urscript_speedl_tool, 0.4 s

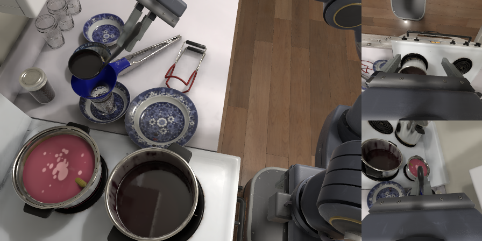R -98 412 372, -57 57 -60, -79 -57 21, 7. L 167 469 56, 0 100 0, -19 0 -98, 110. Camera 1678, 1 89 45, 100 -1 0

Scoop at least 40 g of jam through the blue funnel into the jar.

speedl(in_tool([-0.042, -0.048, -0.016, 0.26, 0.00, -0.59]), a=5) # right
rq_move(255) # right
speedl(in_tool([0.000, -0.001, 0.000, 0.00, 0.00, 0.00]), a=5) # left
rq_move(0) # left
